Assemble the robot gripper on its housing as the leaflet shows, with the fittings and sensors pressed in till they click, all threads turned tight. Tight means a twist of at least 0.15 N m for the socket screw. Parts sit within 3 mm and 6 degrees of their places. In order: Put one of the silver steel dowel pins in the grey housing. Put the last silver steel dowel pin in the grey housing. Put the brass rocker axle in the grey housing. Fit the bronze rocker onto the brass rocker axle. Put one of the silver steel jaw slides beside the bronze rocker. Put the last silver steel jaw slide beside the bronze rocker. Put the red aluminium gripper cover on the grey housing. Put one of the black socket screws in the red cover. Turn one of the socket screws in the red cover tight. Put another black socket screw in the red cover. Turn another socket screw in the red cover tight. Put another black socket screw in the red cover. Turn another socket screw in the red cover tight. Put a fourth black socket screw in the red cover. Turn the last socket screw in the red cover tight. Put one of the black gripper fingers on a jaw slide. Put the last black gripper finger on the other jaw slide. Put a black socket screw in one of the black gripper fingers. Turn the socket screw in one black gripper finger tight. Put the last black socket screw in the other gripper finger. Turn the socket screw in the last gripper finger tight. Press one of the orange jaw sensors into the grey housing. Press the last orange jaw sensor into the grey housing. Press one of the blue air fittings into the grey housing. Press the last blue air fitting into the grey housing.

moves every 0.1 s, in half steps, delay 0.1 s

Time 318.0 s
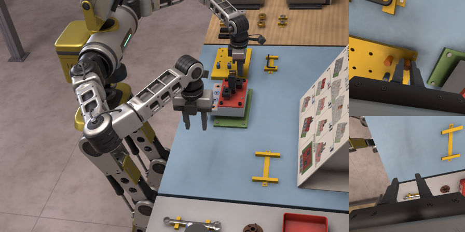C540 R488734512500600500598500479040e430697474 L533775632500600500480500402015e495707692

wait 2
L500482500
L499464497
L490444489
L478430475500502500500
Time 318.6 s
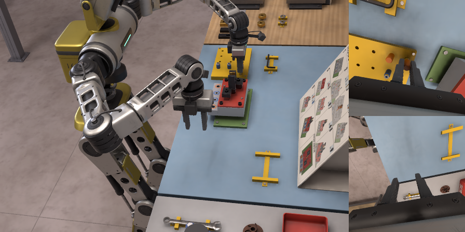C540 R488734512500600500598500479040e430697474 L532768631500600500480500402015e495704692

L460428452
L443434431
L436436422500502500500
L436438422
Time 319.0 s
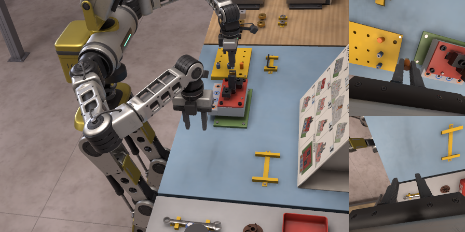C540 R488734512500600500598500479040e430697474 L521753618501600500479500402015e498698686

L436446422
L442464429499502502500
L463506455
L486546483
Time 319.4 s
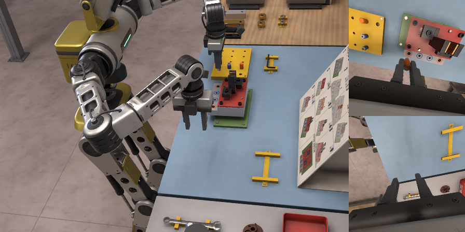C540 R488734512500600500598500479040e430697474 L510746604500600500478500402015e503695676

L498566499500500500500
L501564503
L500548500
L500530500
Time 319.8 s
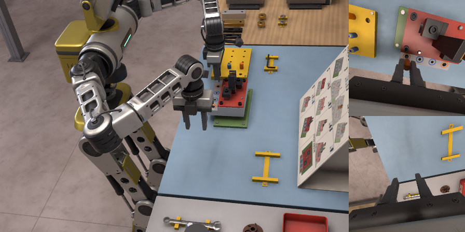C540 R488734512500600500598500479040e430697474 L509759604500600500478500402015e503701675

L500514500
hold
hold
hold
L499504502
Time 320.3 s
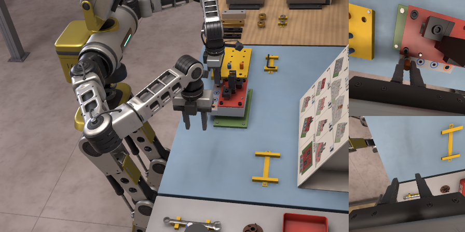C540 R488734512500600500598500479040e430697474 L509761604500600500478500402015e503702675

L499508502
L500512500
L500512500
hold
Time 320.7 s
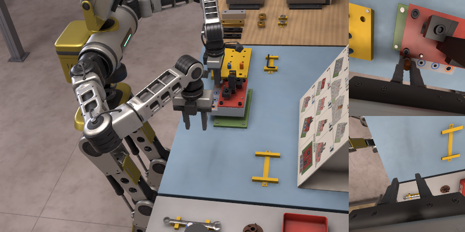C540 R488734512500600500598500479040e430697474 L509763604500600500478500402015e503703675

hold
hold
hold
L500506500
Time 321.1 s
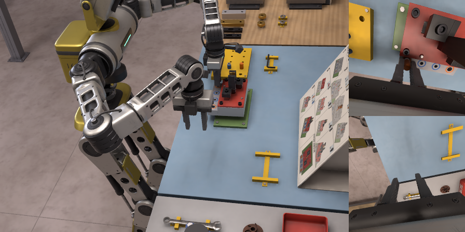C540 R488734512500600500598500479040e430697474 L509763604500600500478500402015e503703675

L500512500
L500516500e501498498
L501516498e501500498
L500516500
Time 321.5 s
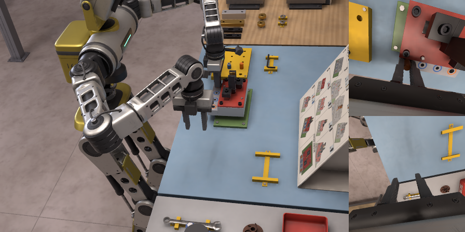C540 R488734512500600500598500479040e430697474 L509766604500600500478500402015e503703675

L500520500
L500522500
hold
hold
L500512500
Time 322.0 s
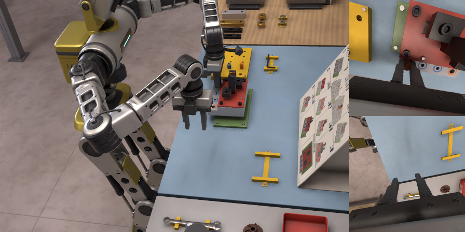C540 R488734512500600500598500479040e430697474 L509766604501600500478500402015e503704675

L500506500
L501498498
L501492498
hold
hold
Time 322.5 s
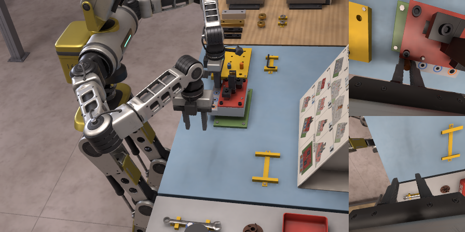C540 R489734512500600500598500479040e430697474 L509766604500600500478500402015e503704675

hold
L501494498
L501498498
hold
L501498498500500500511
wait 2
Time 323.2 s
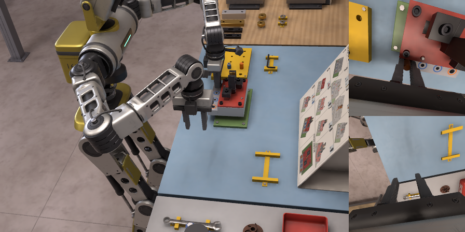C540 R488734512500600500598500479040e430697474 L509766604500600500478500402026e503704675

hold
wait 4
L499502502
hold
hold
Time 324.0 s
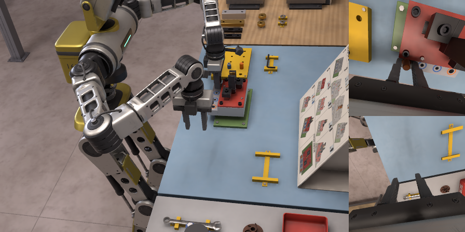C540 R488734512500600500598500479040e430697474 L509766604500600500478500402026e503704675

hold
L500482500
L499460502
L503434508
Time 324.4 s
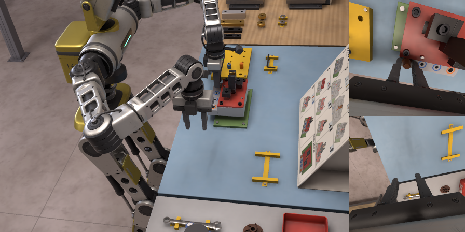C540 R488734512500600500598500479040e430697474 L509762604500600500478500402026e503702676

L514424519500500500505
L534456547
L555500579
L563526595
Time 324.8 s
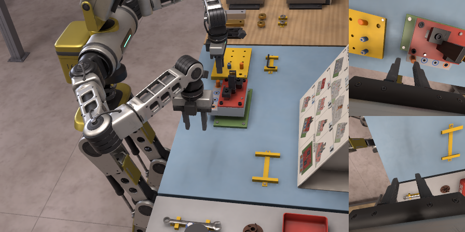C540 R488734512500600500598500479040e430697474 L516753614500600500478500402031e500698684

L565530596
L563530595e468506554
L563530591
L552536575
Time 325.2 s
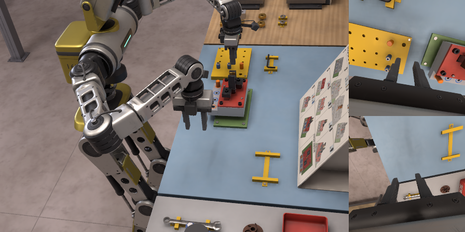C540 R488734512500600500598500479040e430698474 L530759634500600500478500402031e493701696

L537544555
L520538530
L507526509
L500514500
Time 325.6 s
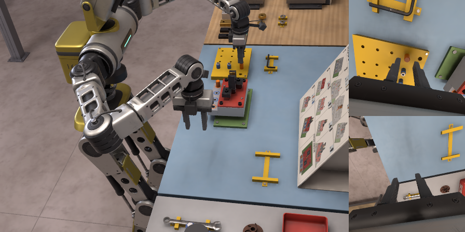C540 R488734512500600500598500479040e430698474 L535767642500600500478500402031e491704698

hold
hold
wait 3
L501498498
hold
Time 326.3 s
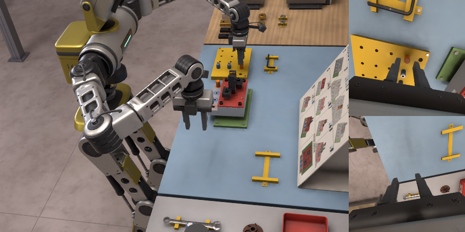C540 R488734512500600500598500479040e430698474 L535768642500600500478500402031e491704698

hold
hold
L500514500
L500528500
L500536500
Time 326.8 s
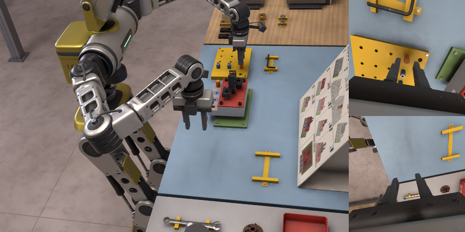C540 R488734512500600500598500479040e430698474 L535769642500600500478500402031e491705698

L502534501
L500520500
hold
L500500500
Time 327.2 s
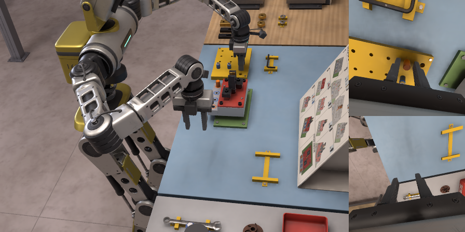C540 R488734512500600500598500479040e430698474 L535775642500600500478500402031e492707698

L500500500500500500469
hold
hold
hold
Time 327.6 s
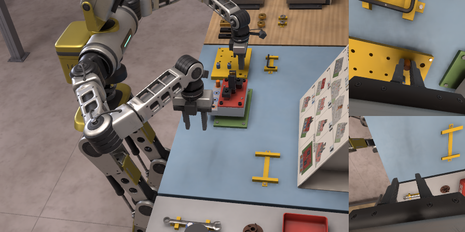C540 R488734512500600500598500479040e430698474 L535775642500600500478500402015e492707698

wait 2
L500482500
L500462496
L490442478
L478430456
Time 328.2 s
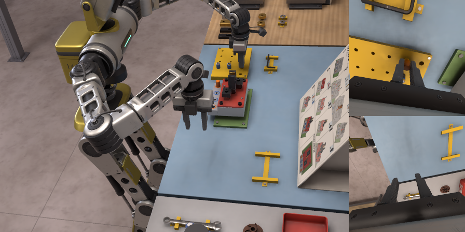C540 R488734512500600500598500479040e430698474 L535770641500600500478500402015e492705697

L466434428
L455444404
L449450393e537474435
L449452393e535472430
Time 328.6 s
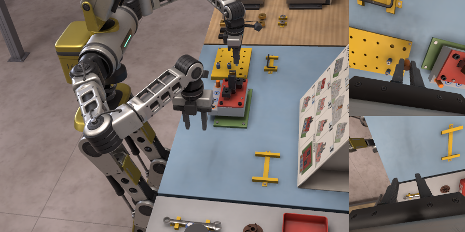C540 R488734512500600500598500479040e430697474 L527756624500600500478500402015e498699688

L447456392e532472420
L448462390
L446466387
L445472387
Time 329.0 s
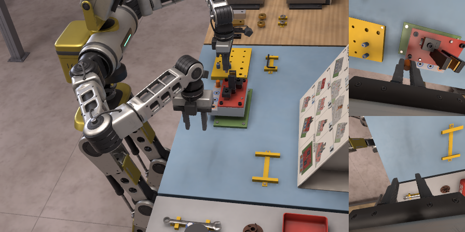C540 R488734512500600500598500479040e430697474 L515747600500600500478500402015e504694668

L446480387
L449490393
L465522426498498499500
L483554464
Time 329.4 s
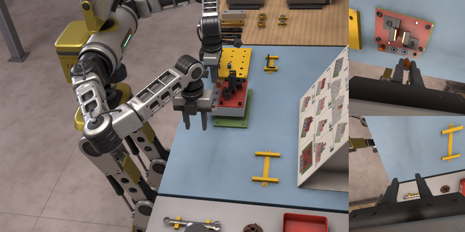C540 R488734512500600500598500479040e430697474 L504744577500600500478500402015e506693648

L496572489
L501568498
L500552500
L499534502
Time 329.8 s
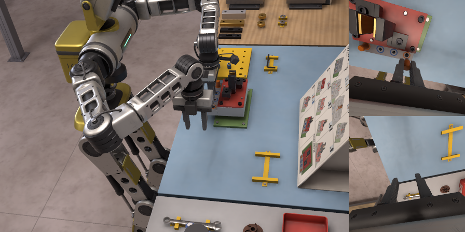C540 R488734512500600500598500479040e430697474 L503758574500600500479500402015e506700646

L499516502
hold
hold
L502504501
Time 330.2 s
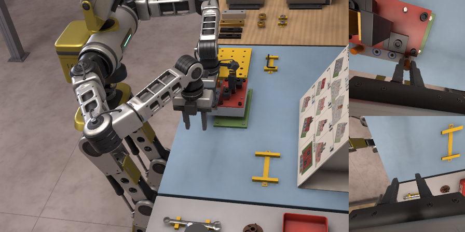C540 R488734512500600500598500479040e430697474 L503761575500600500479500402015e506701646

L502510501
L502512501
L500510500
L500506500
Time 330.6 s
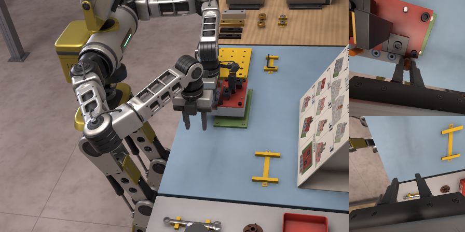C540 R488734512500600500598500479040e430697474 L503763575500600500479500402015e506702647

hold
L501504498
hold
hold
L500506500
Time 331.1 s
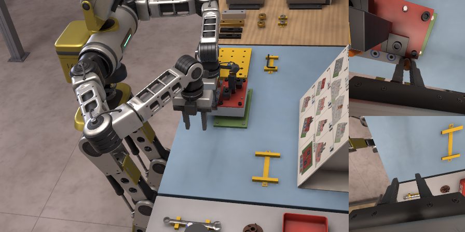C540 R488734512500600500598500479040e430697474 L503763575500600500479500402015e506703646

L500512500e501498498
L500516500
L500516500
L500516500
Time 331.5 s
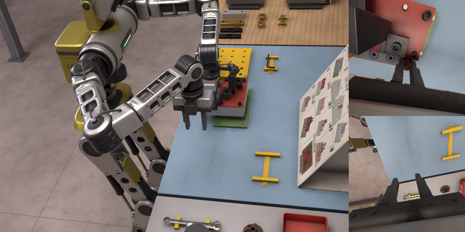C540 R488734512500600500598500479040e430697474 L503766575500600500479500402015e506703646

L500522500
hold
hold
L500514500
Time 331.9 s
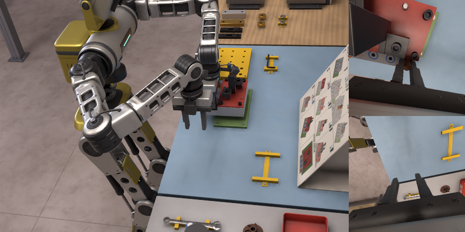C540 R488734512500600500598500479040e430697474 L503766575500600500479500402015e506703646

L500506500
L500500500
L500494500
L500492500
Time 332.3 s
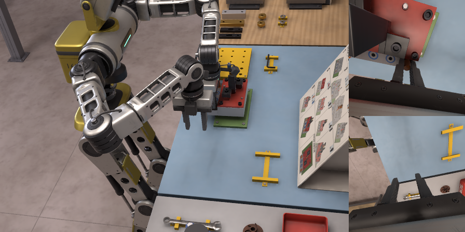C540 R489734512500600500598500479040e430697474 L503766575500600500479500402015e506703646

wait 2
L501494498
L501498498
hold
L500498500500500500511
hold
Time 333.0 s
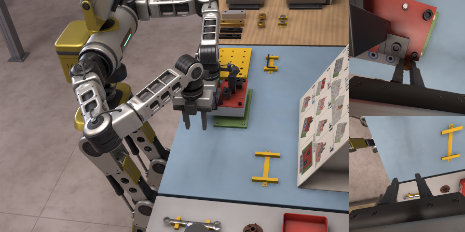C540 R488734512500600500598500479040e430697474 L503766575500600500479500402017e506703646

hold
hold
L500502500
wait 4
L499502502
hold
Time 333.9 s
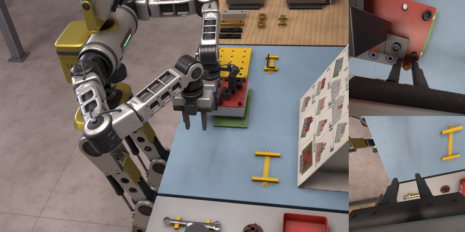C540 R488734512500600500598500479040e430697474 L503766575500600500479500402026e506703646

hold
hold
L500480500
L500456500
L499426502
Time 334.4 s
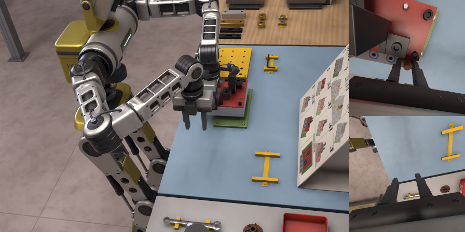C540 R488734512500600500598500479040e430697474 L503763575500600500479500402026e506701647

L503410512500500500505
L515438550
L526480592
L533508615
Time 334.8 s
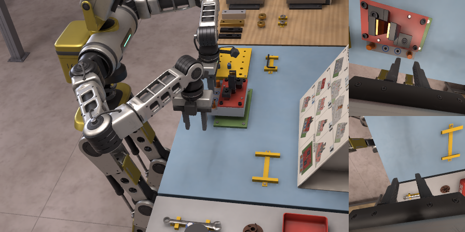C540 R488734512500600500598500479040e430697474 L505749582500600499479500402031e506695657

L534520617
L533526615
L533528615
L533528615
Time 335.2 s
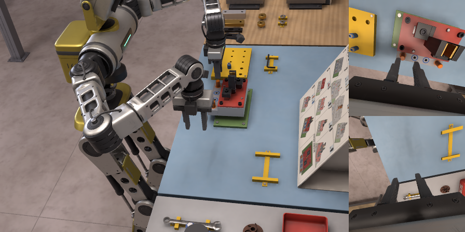C540 R488734512500600500598500479040e430697474 L512753607500600499479499402031e501698682

L533528615e454510591
L531528614502500501500e448504584
L530530611
L527536593
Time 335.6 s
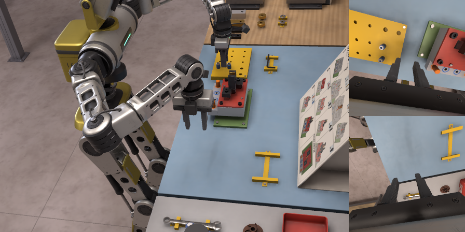C540 R488735512500600500598500479040e430698474 L519759632500600500479500402031e490701700

L522540570
L511538540
L505526513
L500514500
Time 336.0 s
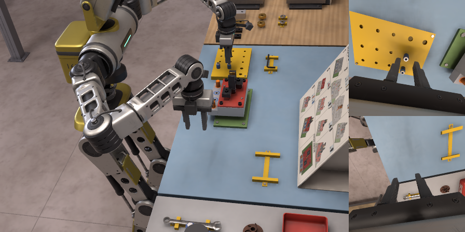C540 R488734512500600500598500479040e430697474 L523767644500600500479500402031e485704705

hold
L500500500
hold
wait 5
L500512500
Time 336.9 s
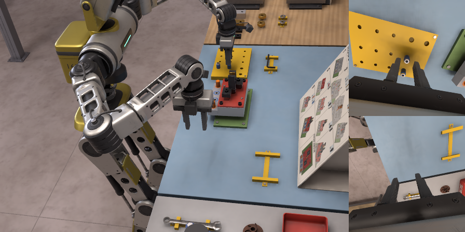C540 R488734512500600500598500479040e430697474 L523768644500600500479500402031e485704705

L500528500
L500536500
L502532501
L500518500
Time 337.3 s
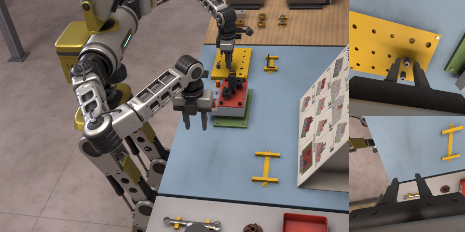C540 R488734512500600500598500479040e430697474 L523774644500600500479500402031e486706705

hold
hold
L500500500500502500469
hold
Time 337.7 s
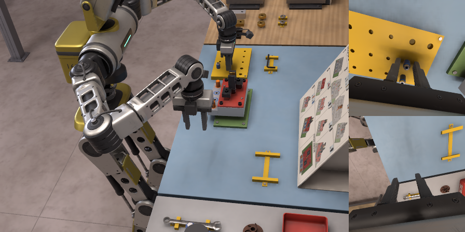C540 R488734512500600500598500479040e430697474 L523775644500600500479500402030e486706704

L500500500500500500500
hold
hold
hold
L500482500
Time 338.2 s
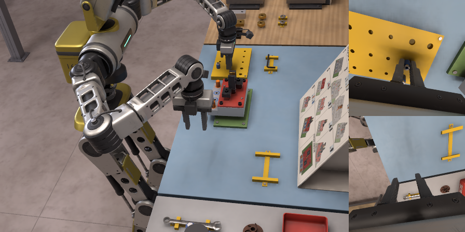C540 R488734512500600500598500479040e430697474 L523775644500600500478500402015e486706704

L500460496
L492442473
L484432447
Re500500500 L475434417e540472452
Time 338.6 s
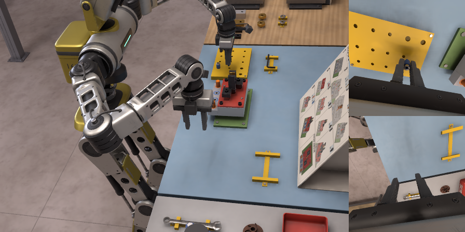C540 R488734512500600500598500479040e430697474 L521764639500600500478500402015e488703702

L468444397e550472435
L464450386e552474420
L463452386e549472408
L463454386
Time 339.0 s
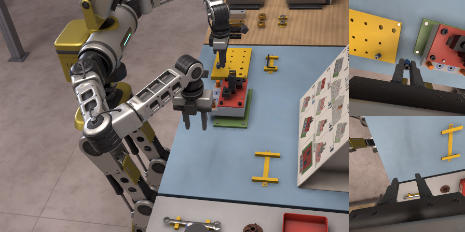C540 R488735512500600500598500479040e430698474 L514753615500600500478500402015e499697685

L466462387
L470494408
L479528434
L490552467
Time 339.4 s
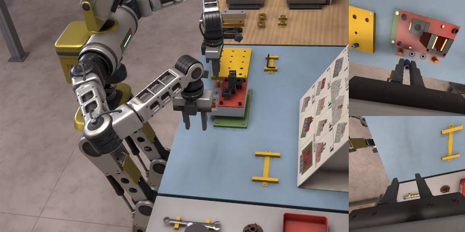C540 R488734512500600500598500479040e430698474 L507750595500600500478500402015e505695667

L498562490
L500552500
L500534500
L500516500
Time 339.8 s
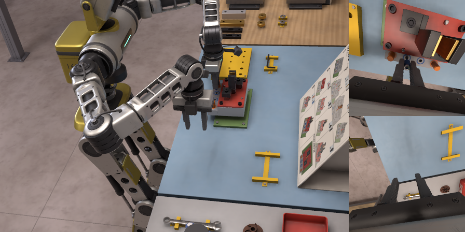C540 R488734512500600500598500479040e430698474 L507761594500600500478500402015e505701666

hold
hold
hold
L500504500
L500510500
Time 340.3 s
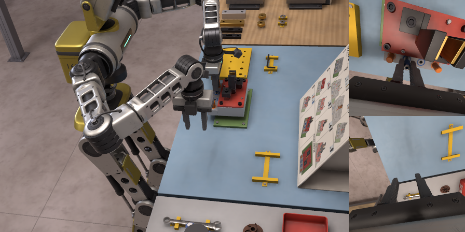C540 R488734512500600500598500479040e430698474 L507762594500600500478500402015e505701666

L500512500
L500510500
L500506500
hold
hold
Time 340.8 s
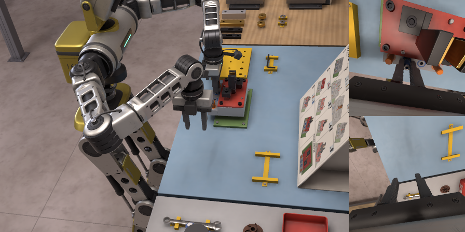C540 R488734512500600500598500479040e430698474 L507763594500600500478500402015e505702666

hold
L501504498
hold
L503504499
hold
L504504502
L501504503
L500504504
L498504504
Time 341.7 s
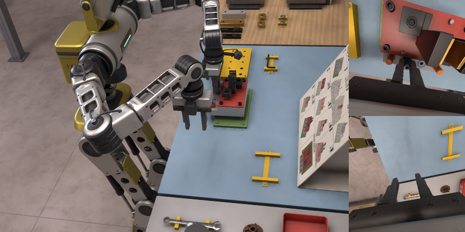C540 R488734512500600500598500479040e430698474 L507764594500600500478500402015e505702666

L497500501
hold
L496500498
L499500497
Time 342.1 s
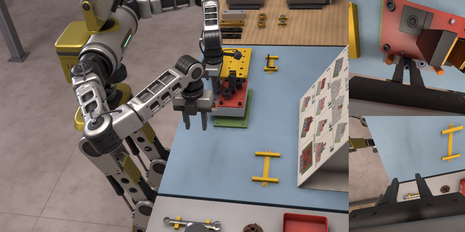C540 R489734512500600500598500479040e430698474 L507764594500600500478500402015e505702666

L499500497500500500500
L501500498
L500502500
hold
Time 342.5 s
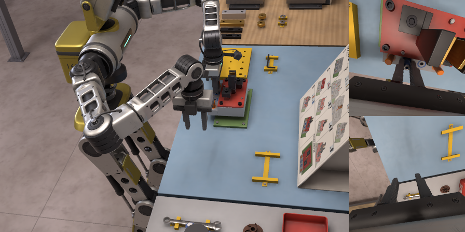C540 R488734512500600500598500479040e430698474 L507764594500600500478500402015e505702666

hold
hold
L500506500
L500514500
L500516500
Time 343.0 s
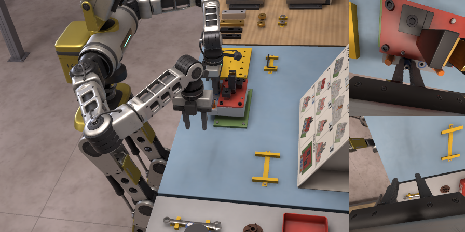C540 R488734512500600500598500479040e430698474 L507766594500600500478500402015e505703666

L500516500
L500520500
L500526500
hold
